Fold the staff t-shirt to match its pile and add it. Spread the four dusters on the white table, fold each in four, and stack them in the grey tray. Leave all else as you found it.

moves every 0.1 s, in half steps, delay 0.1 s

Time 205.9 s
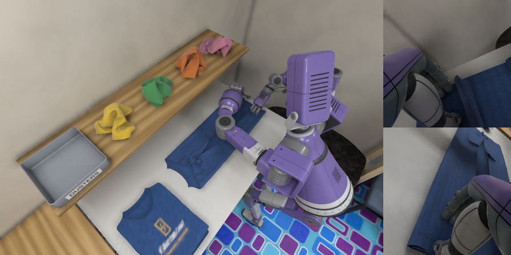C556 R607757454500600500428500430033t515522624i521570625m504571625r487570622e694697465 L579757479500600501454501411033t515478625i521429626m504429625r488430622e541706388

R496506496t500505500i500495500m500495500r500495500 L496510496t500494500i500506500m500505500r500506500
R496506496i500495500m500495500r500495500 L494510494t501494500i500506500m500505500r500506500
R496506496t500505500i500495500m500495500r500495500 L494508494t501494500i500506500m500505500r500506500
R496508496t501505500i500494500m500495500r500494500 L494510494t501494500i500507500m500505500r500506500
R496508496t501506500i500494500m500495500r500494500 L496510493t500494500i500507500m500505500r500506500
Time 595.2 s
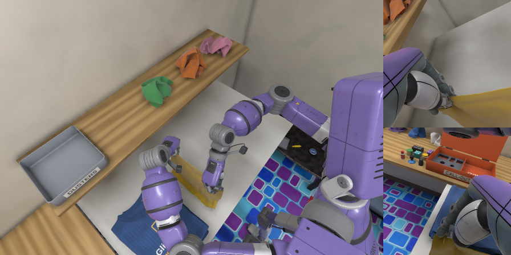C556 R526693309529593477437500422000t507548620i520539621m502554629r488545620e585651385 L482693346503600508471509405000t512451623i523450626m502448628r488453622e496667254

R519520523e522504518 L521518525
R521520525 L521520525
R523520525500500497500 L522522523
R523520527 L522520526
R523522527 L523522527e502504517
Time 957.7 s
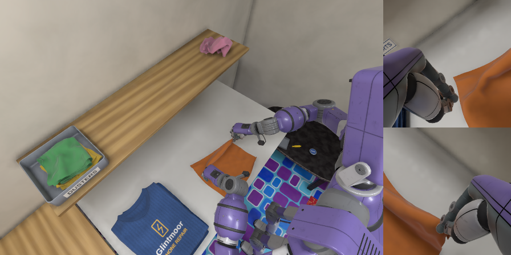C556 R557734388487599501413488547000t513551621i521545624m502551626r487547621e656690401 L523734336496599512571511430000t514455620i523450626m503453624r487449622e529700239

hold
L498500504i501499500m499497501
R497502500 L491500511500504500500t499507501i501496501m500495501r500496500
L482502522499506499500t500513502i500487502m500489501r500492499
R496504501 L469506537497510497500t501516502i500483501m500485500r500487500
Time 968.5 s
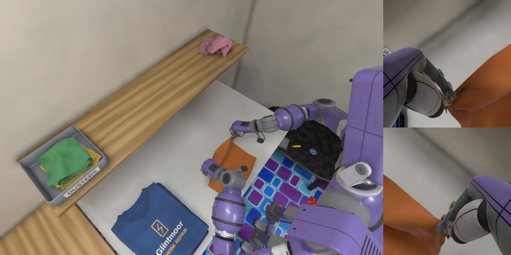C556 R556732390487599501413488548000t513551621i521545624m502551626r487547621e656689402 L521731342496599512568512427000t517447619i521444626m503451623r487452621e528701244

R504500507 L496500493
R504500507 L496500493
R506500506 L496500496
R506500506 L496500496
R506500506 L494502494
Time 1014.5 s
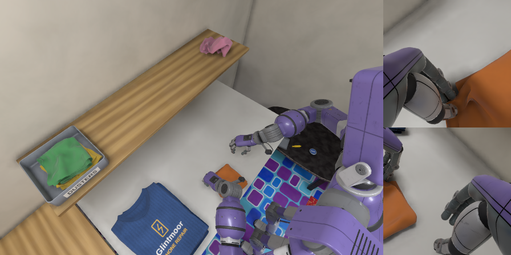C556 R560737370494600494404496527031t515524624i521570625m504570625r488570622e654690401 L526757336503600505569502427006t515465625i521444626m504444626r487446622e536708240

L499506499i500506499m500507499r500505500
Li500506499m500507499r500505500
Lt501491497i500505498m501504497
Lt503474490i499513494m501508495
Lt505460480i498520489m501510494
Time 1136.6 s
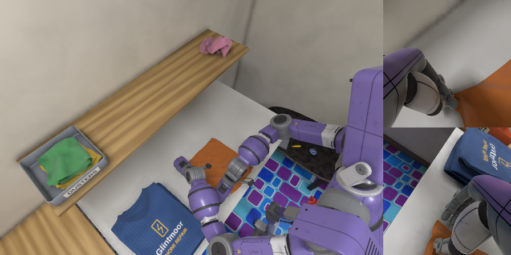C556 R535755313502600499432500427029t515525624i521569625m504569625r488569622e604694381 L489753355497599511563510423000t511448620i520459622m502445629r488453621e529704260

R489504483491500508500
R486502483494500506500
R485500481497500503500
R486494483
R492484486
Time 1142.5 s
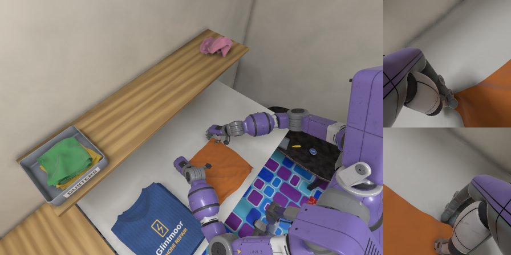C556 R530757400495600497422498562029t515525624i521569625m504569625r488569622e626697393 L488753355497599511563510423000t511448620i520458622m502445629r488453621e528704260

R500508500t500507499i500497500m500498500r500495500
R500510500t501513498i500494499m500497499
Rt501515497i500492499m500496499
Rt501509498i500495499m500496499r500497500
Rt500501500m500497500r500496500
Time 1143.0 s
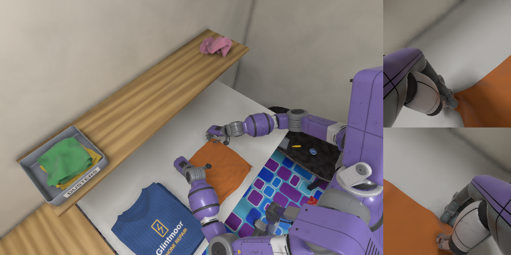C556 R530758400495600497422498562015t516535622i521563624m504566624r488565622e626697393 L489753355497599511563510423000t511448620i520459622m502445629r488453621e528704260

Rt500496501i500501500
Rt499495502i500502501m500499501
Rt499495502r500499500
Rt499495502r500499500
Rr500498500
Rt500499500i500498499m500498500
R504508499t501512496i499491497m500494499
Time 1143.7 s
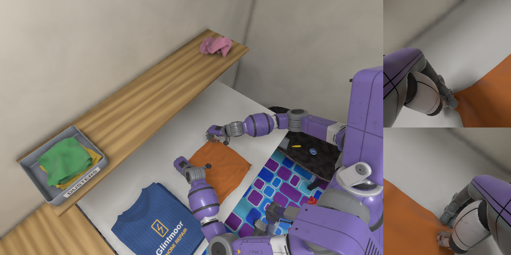C556 R530758400495600497422498562013t516535623i521563625m504564624r488560622e626697393 L489753355497599511563510423000t511448620i520459622m502445629r488453621e528704260

R506508497t503526488i499483494m500490497
Rt504533482i499480492m500489496
R504506499t504528484i499482492m500491496r500498500
R504508499m500493497
R506508497t505528484i501480492m501492497r500497500
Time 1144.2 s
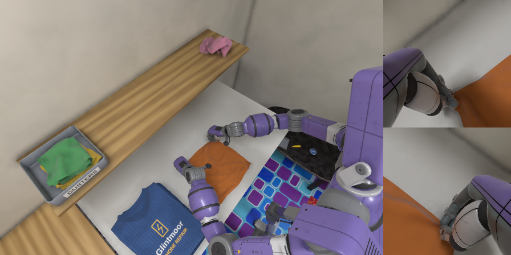C556 R530758400495600497422498562000t515545620i519557623m504556622r488558622e627697393 L489753355497599511563510423000t511448620i520459622m502445629r488453621e528704260

hold
R506510497t505528483i502479491m501491497r500498500
R504510496t502529483i496478491m500492497r500497500
R504508496m500492497
R507510499500500497500i497477490m501492497r500497500
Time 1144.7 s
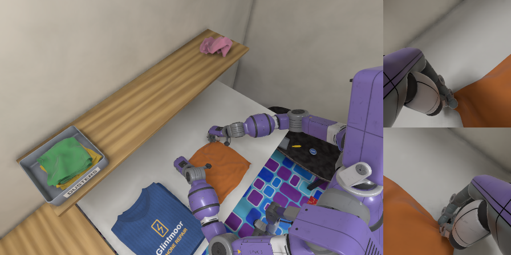C556 R531758399494600497422497562000t517547620i523557624m504553622r488555622e627698393 L489753355497599511563510423000t511448620i520459622m502445629r488453621e528704260

R507510499t504530482i497477489m501491496
Rt504530481i497476489m501490496r500498500
hold
hold
Rt504531480i497475488m500489495r500499500
R504510499
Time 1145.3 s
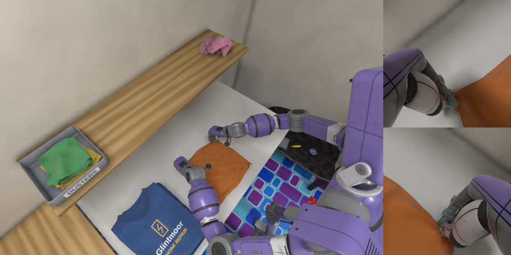C556 R531758399494600497422497562000t517547621i522556625m505553624r488551622e628698393 L489753355497599511563510423000t511448620i520459622m502445629r488453621e528704260

Rt504532480r500499500
Rr500499500
Rm502490495r500499500
Rr500499500
Ri497474487
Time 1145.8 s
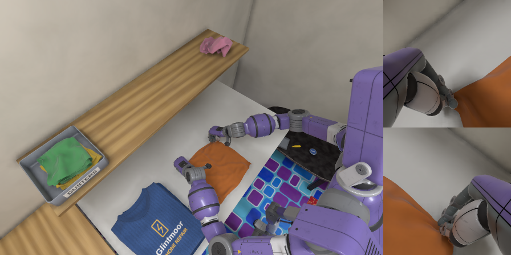C556 R531758399494600497422497562000t517547621i522556625m504552624r488549622e628698393 L489753355497599511563510423000t511448620i520459622m502445629r488453621e528704260

Rm500489494
L500500500
R504504499t505532479m501489494 L500498500
R504496499r500499500 L500494500
R501484499 L501488499
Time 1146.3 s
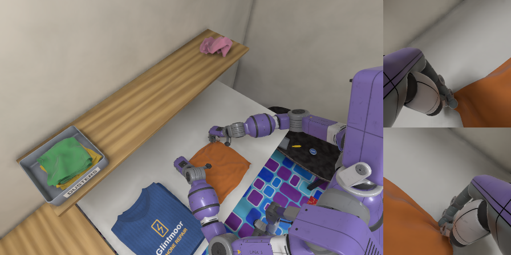C556 R532758399495600497422498562000t516547621i521556626m502551624r488549622e628698393 L489753355497599511563510423000t511448620i520459622m502445629r488453621e528704260

R500472497 L504482496
R502466496 L506478494
R504466493 L507476493
R507466493 L509472492
R507470493 L510470490
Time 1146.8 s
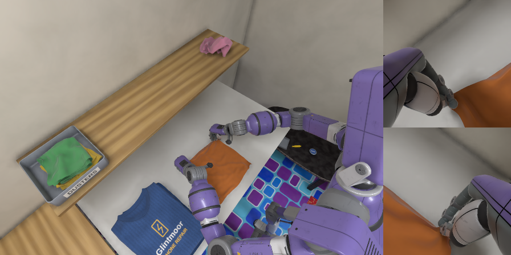C556 R532750398495600497422498562000t516547621i521556626m503551624r488548622e629696394 L490748354497599511563510423000t511448620i520459622m502445629r488453621e528703258

R503480494 L506480492
hold
hold
hold
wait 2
R509484492501498501500 L509484495
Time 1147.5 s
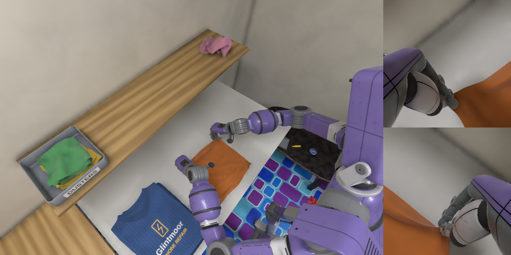C556 R533747397495600497422498562000t516547621i521556626m503551624r488548622e629695396 L491744353497599511563510423000t511448620i520459622m502445629r488453621e527702256

R517468486503496503500 L517470486
R524460482503496503500 L522466482
R525464479503496503500e522486515 L523470481501500499500
R523470481501496501500 L523472481
R523472481500496503500 L525476479
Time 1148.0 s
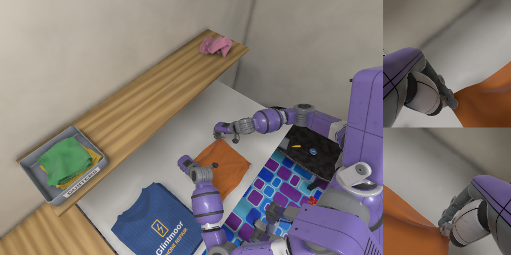C556 R537740393493600499420495560000t516547621i521556626m503551624r488548622e634693398 L495738350497599511563510423000t511448620i520459622m502445629r488453621e526701252

R527476479501496504500 L526480478
R530480477503496503500 L529482475500500500500
R530482474503494503500 L532484475
R532484473503494503500 L530484474501500501500
R533486471501496504500 L533488474
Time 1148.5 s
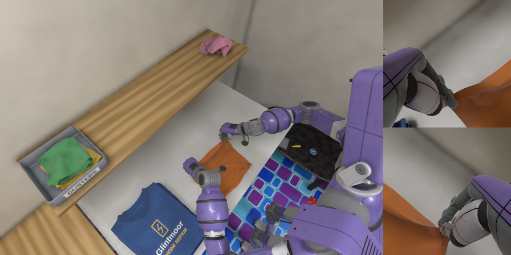C556 R544734388490600501418492557000t516547621i521556626m503551624r488548622e640692400 L502732344497599512563511423000t511448620i520459622m502445629r488453621e527700245

R532490473501496504500 L532490473e502490468
R529492475 L529494475
R522496482501498501500 L522496482
R512498489t505532480 L513500490500502500500
hold
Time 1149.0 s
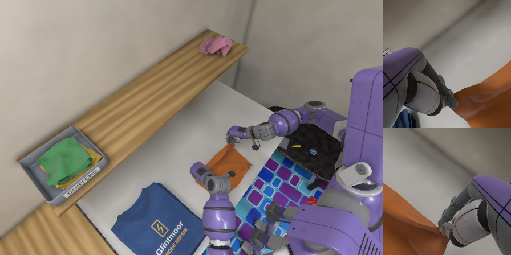C556 R551731381487599502417488554000t516547621i521556626m503551624r488548622e647692400 L509730338497599513563512423000t511448620i520459622m502445629r488453621e528698238

hold
hold
R500500500500498500500t505532479m502489494
hold
hold
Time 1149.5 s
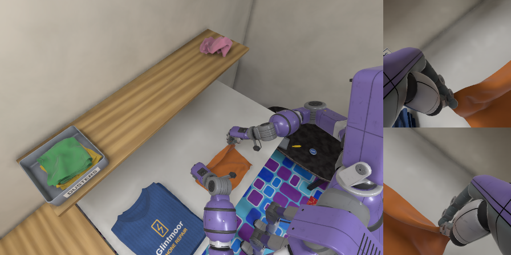C556 R552731381487599502416488553000t516548621i521556626m502551624r488548622e647692400 L510730337497599513562512423000t511448620i520459622m502445629r488453621e528698237

hold
R501502501 L499500499
R504502504 L496500496
R506500506i498473486 L494500494
R504500507 L494500494
R504500507 L494500494
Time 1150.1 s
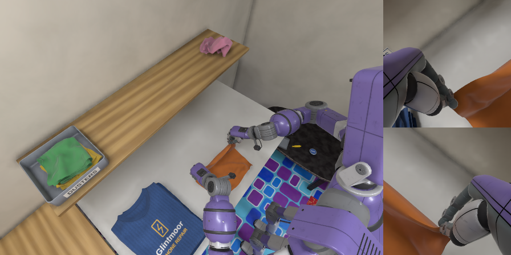C556 R552731382487599502416488553000t516548621i521556626m502550624r488548622e648692401 L509730337497599513562512423000t511448620i520459622m502445629r488453621e528697237

R506500506 L493500493
R506500506 L496500493
hold
hold
R500500500 L500500500
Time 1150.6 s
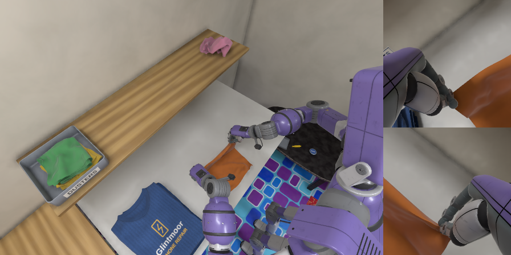C556 R553731383487599501416488553000t516548621i521556626m502550624r488548622e649691401 L509730335497599513562512423000t511448620i520459622m502445629r488453621e528697235

hold
hold
hold
hold
hold
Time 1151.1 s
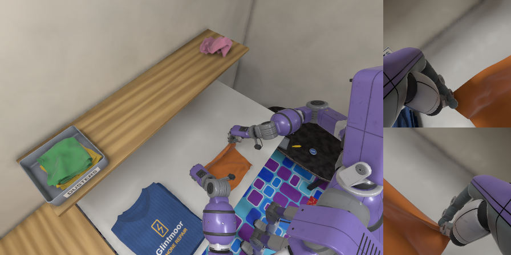C556 R553731382487599502416488553000t516548621i521556626m502550624r488548622e649691401 L509730335497599513562512423000t511448620i520459622m502445629r488453621e528697235

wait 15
L497500500
hold
hold
L500500500
hold
hold
hold
hold
hold
R506506497 L504504496
R512510492501502501500 L513510490501500501500
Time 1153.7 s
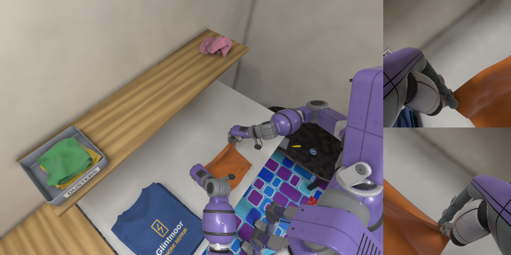C556 R553731382487599502416488553000t516548621i521556626m502550624r488548622e649691401 L509730336497599513562512423000t511448620i520460622m502445629r488453621e528697235

R519518485 L522518485503500503500
R523522481503500503500 L527524479503500503500
R526526478503500503500 L529526478503500503500
R526528478503500503500 L529526478
R526528478503500503500 L529528478503500503500
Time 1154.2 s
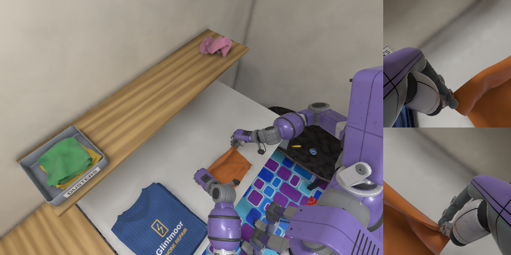C556 R558736379485599503417486554000t516548621i521556626m502550624r488548622e653694399 L514735332495599515562515423000t511448620i520460622m502445629r488453621e531698230

R526528481503500503500 L527530479503502503500
R526528481503500503500 L527530479503502503500
R527530479503498503500 L527530479503502503500
R525528479503498506500 L526530481503502503500
R525528479503498506500 L525530479504500502500
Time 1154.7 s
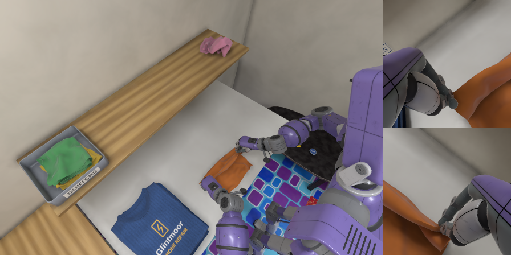C556 R564743373483598506417482553000t516548621i521556626m502550624r488548622e659698396 L521742327493598517560518422000t511448620i520460622m502445629r488453621e537699223

R525530479e521508491 L526532478506500503500
R525530479503500503500e519508491 L525532479
R523530481504500504500 L523532481503500503500
R522530482 L523530481503500503500
R519524485501500501500 L519526482503500503500
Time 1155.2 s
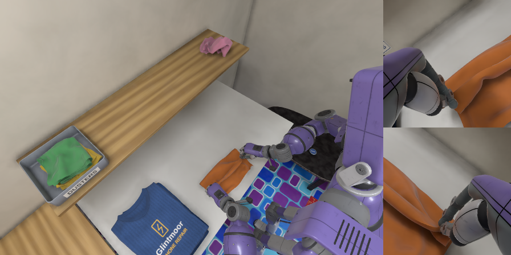C556 R570750368478597508417477551000t516548621i521556626m502550624r488548622e665700393 L527750321491597521560522423000t511448620i520460622m502445629r488453621e543701217

R514518489501500501500 L513520488
R509510495 L506510494
hold
hold
hold
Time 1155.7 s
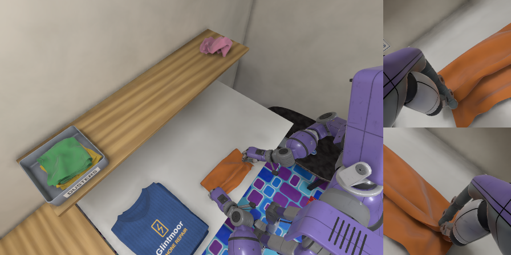C556 R573754366477597509417476551000t516548621i521557626m502550624r488548622e668702391 L530754319489597522559524423000t511448620i520460622m502445629r488453621e547702214

L503500497
R501500499 L504500496
R503500497 L506500494
R506500494 L509500495
L509500495
R503500497 L507500496
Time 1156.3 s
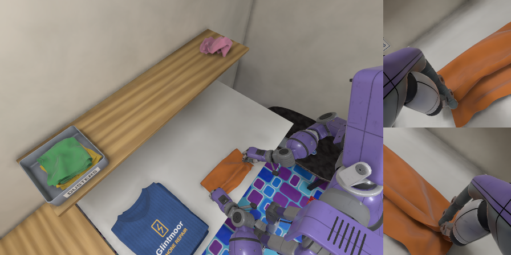C556 R574754365477597509417476551000t516548621i521557626m502550624r488548622e668702390 L532754318490597522559524423000t511448620i520460622m502445629r488453621e548701214

R501500499
hold
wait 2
Rt504528483i498476489m503493496r500502500 Lt508474483i498513492m504519489r500498501
Rt502509495i499490495m502502499r499508501 Lt506493495i500496501m502505495r499490501
Rt499486502i500506499m501513501r499517500 Lt504518503i501479504m502491497r499483501
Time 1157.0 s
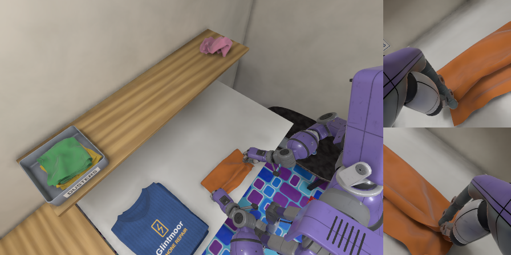C556 R574754365477597509417476551000t516548621i521557626m502550624r488548622e668702390 L533754317489597522559524423000t511448620i520460622m501445629r488453621e548701213

Rt498477503i499511499m501515500r500514500 Lt504527505i501476504m502486499r500482500
Rt499474504i499512500m501516501r501508499 Lt504532506i501479503m503487497
Rt500485502m501509501r501507500 Lt505527505i500481503m502492498r501493499
Rt500496500i500502500m500503500 Lt501507500m501499498
Rt500501500m500499500 Lt500499500
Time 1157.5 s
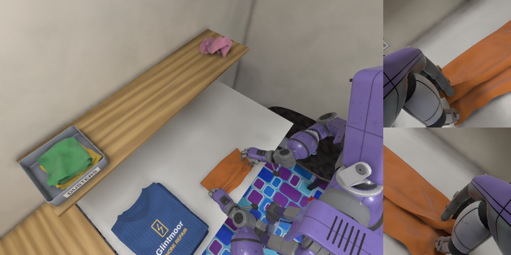C556 R574754365477597509418476551030t515524624i521569625m504569625r488565622e668702390 L533754317489597522559524423028t515476625i521436625m505430625r487432622e548701213

hold
Lm499502501
hold
R499500499 L501500501
R496500496499500499500 L503500506
R489500494496500496500 L504500513497500497500e488504514
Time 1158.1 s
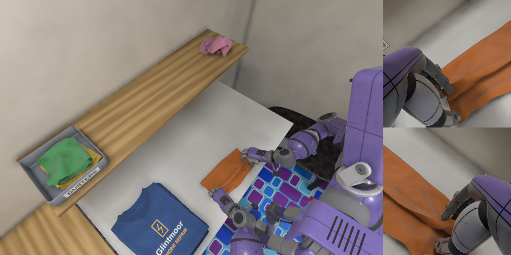C556 R574754365477597509418476551028t515525624i521569625m504568625r488569622e668702390 L533754318489597522559524423029t515475625i521432626m504432626r488431621e548701213

R485500493496500493500 L505502517492500494500e484508524
R480500491493500490500 L507500521489502491500
R481502485492498488500 L512502522488502490500
R483504483490498484500 L515502519488502490500
R491504479492498483500 L518504513486500488500
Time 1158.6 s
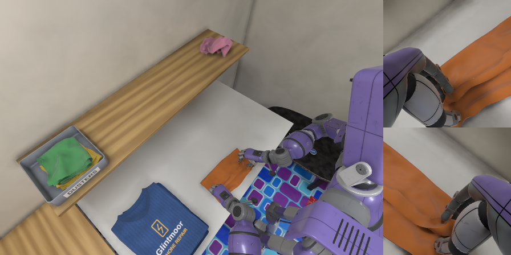C556 R571755362484599504416484552028t515525624i521568625m504568625r488569622e662704390 L535755322495599515560515421028t515475625i521431626m504432626r488431621e545704219

R502504476490500484500 L521504502483500488500
R513502476490500484500 L524504494485502490500
R520502475490498484500 L524502488488502490500
R525502477493498487500e496498504 L523502484489502491500
R527502477493500490500 L520502484490500493500m501499500
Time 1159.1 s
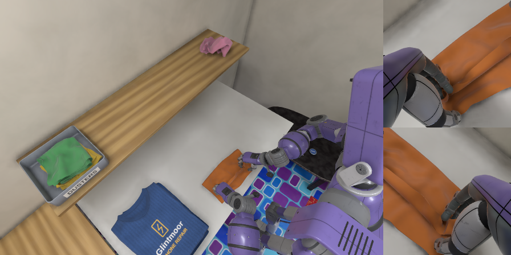C556 R572755356498600496414501552028t515525624i521568625m504568625r488569622e657706389 L540756321504600503560500420028t515475625i521431626m504432626r488431621e543707225

R526500478496500493500 L519500482493500496500m501499499
R525500479 L519500485
R523500481 L519500485499500499500
R519500485 L514500486
R510492490 L509490492
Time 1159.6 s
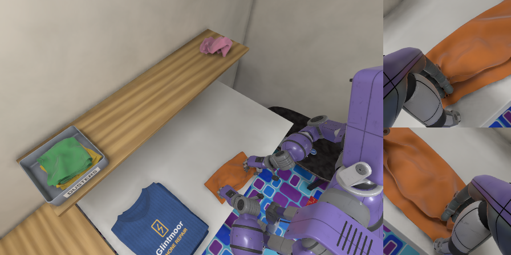C556 R579756350504600493414507551028t515525624i521568625m504568625r488569622e658706389 L546756317508600498560494420029t515475625i521431626m504431625r488431621e544706223

R504480496500500503500 L503480497501500501500
R493466507503500506500 L494466506506500503500
R483458517505502509500 L484460512508500506500
R470458526508502512500e484486515 L475458521511500509500
R461458534510500516500 L467458526514498512500
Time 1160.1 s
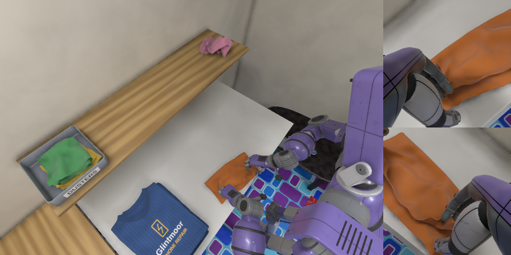C556 R579750351500600495414503552028t515525624i521568625m504568625r488569622e658706389 L545750317506600501560497420029t515475625i521431626m505431625r488431621e543705222

R465470530507500513500 L471468522512498510500
R483486517 L486484511507500504500
R496496504501500501500
L500500500
R500500500
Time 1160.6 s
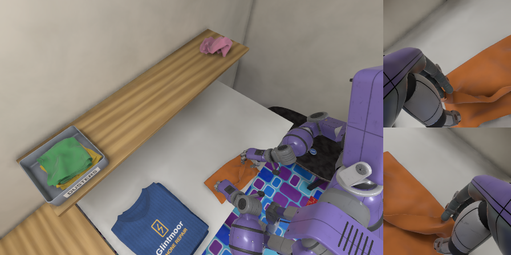C556 R572743356492600499415493552028t515525624i521568625m504568625r488569622e656703392 L540743321500600509560507420029t515475625i521431626m505431625r488431621e542704223

hold
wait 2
R504502499499502499500 L500502497499500499500
R510504496496504496500 L500506492496500498500
R519506493493506490500 L500510486493500496500
R523508492490508487500 L500512483492500494500
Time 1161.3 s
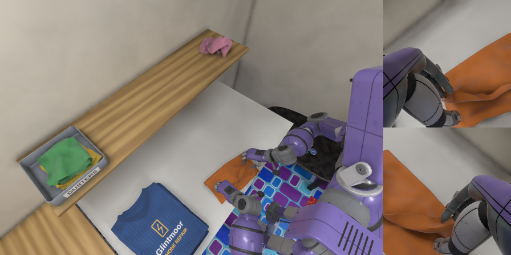C556 R574744356494600498416496553028t515525624i521568625m504568625r488569622e656703392 L540744320501600507560505420029t515475625i521431626m505431625r488431621e542704223

R524510491490508487500 L500512483492500494500
R524510491490508487500 L502512484492500494500
R526510489490510487500 L503512486492500494500
R524510488490510487500 L502512487492498494500e492492497
R523512486490510487500 L502514487494498494500
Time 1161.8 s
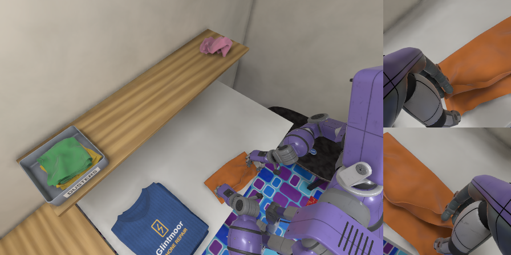C556 R580746353505599489421510560028t515525624i521568625m504568625r488569622e657704391 L541747316506600500560496420029t515475625i521431626m505431625r488431621e541702221

R522514488490510487500 L502514487494500494500
R522514488490510487500 L505514487493500496500
R520514486490510487500 L506512489492500494500
R522514488489512488500 L504514490492500494500
R520516489488514487500e500504497 L502514490492500494500
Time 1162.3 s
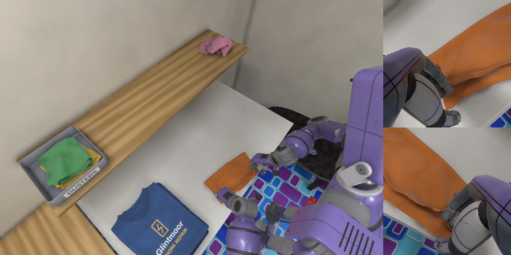C556 R586750349514597480428524565028t515525624i521568625m504568625r488569622e657706389 L542751313511599494560488421029t515475625i521431626m505431625r488431621e540701221

R517514492489512488500 L503512492494500494500
R510510493493508493500 L503508494496500496500
R507504496496504496500
hold
R500500500
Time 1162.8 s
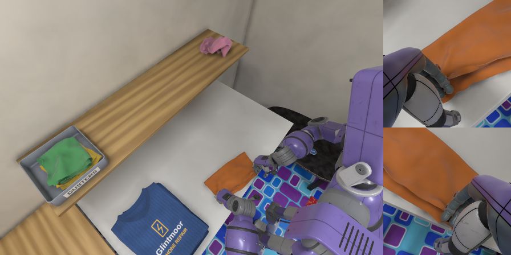C556 R590752347519594471435534568028t515525624i521568625m504568625r488569622e658707388 L542753311514598490560483422029t515475625i521431626m505431625r488431621e540701221

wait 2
R501500501 L500502497
R504500504 L497502494
R507502504 L496502493
R507502504 L496500493
R506502503 L497500494
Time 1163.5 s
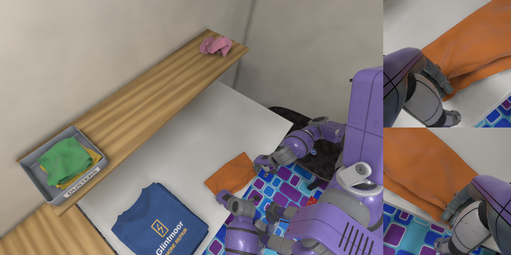C556 R591752348519594471435534568028t515525624i521568625m504568625r488569622e659707388 L542753310514598490560483422029t515475625i521431626m505431625r488431621e539700220

R506500503 L497500494
R507500504 L497502494
R507500504 L496502493
R507502504 L496500493
R506502503 L496500493
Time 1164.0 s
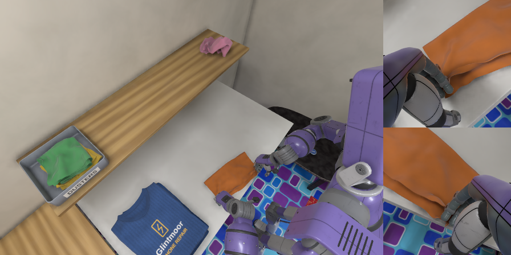C556 R592752349519594471435534568028t515525624i521568625m504568625r488569622e661706389 L541753308514598490560483422029t515475625i521431626m505431625r488431621e539698219

R506502503 L497500494
R506500503 L499502493
R507500504 L499502493
R507500504 L497502494
L497500497
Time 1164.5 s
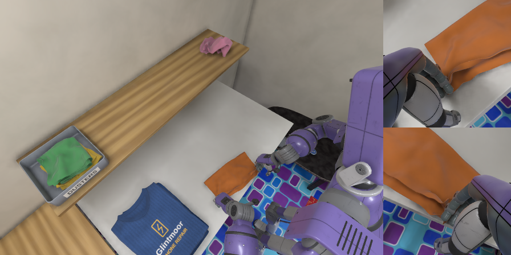C556 R594753349519594471435534568028t515525624i521568625m504568625r488569622e663705389 L540754307514598490560483422029t515475625i521431626m505431625r488431621e539697217

hold
hold
hold
R501494504501500501500 L497494497
R503488509501498501500 L492486494501500501500
R503480511504498502500 L487478495503502503500
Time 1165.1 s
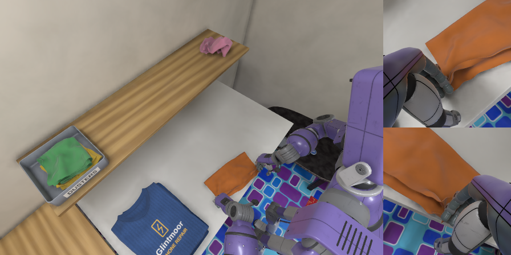C556 R594752350519594472435534568028t515525624i521568625m504568625r488569622e664704390 L540753306514598490560483422029t515475625i521431626m505431625r488431621e539696216

R501476516504496502500 L486476497504502504500
R497474517506494503500 L486474502504500504500
R492476518507492507500 L488474508504500504500
R487478518508490506500 L487476512506500506500
R483478519508490506500 L487478515506500506500
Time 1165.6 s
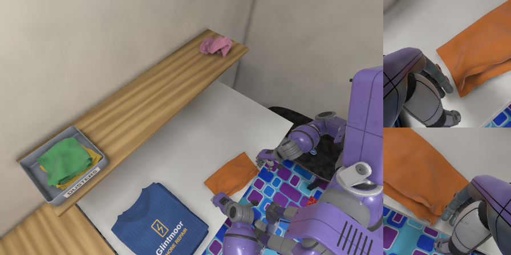C556 R594747354517596477431529567028t515525624i521568625m504568625r488569622e665701392 L537747306511599493560488421029t515475625i521431626m505431625r488431621e537692215

R483482517507492504500 L490482515504500504500
R486488514506494506500 L493488513503500503500
R491494508 L496494507
hold
hold
